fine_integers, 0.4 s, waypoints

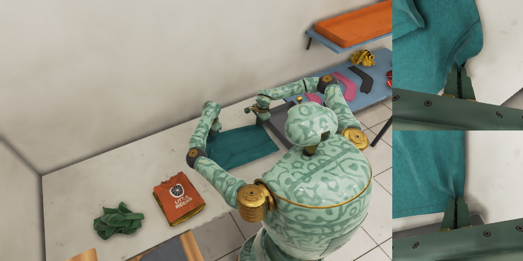R 556 -189 825, 5 -1 -100, 99 -10 5, 3. L 631 88 836, 7 0 -100, 96 27 7, 4. Base. Camera -152 554 1914, 59 -29 -75, -50 -86 -6
55635,-18876,82516,23013,20838,495,256,63112,8798,83616,18587,24579,651,413,0,0,0

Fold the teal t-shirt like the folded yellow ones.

54870,-18742,83809,22659,20499,1233,0,61318,9053,86011,19419,23052,1561,607,11,-5,6
